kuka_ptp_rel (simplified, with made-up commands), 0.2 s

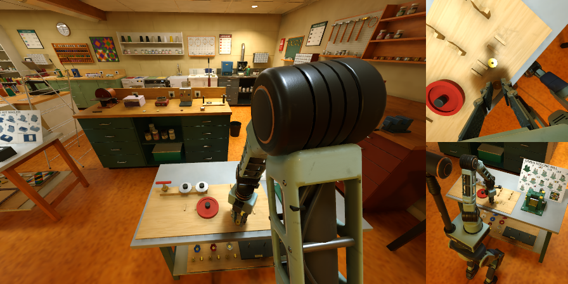R joints -29 19 -20 134 15 28 25, 363 62 52, 1 1 -100, -47 -88 -1, 24. Torso joints 340. Base. Camera 9 143 678, 84 8 -54, 9 -100 0

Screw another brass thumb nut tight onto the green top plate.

PTP_REL {A1 2.96, A2 -2.42, A3 0.35, A4 -2.18, A5 -3.09, A6 4.11, A7 -7.73}
GRIP(15.4)
